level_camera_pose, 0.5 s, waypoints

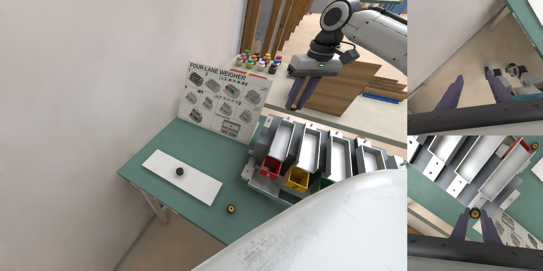R 323 330 463, 0 100 0, -100 0 -1, 28. L -412 267 -10, 0 100 0, 89 0 46, 61. Base. Head -27 46. Camera 1358, 0 72 69, 100 0 0
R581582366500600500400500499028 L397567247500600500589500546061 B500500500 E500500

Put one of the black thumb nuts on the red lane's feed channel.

R580582366500600500400500498022
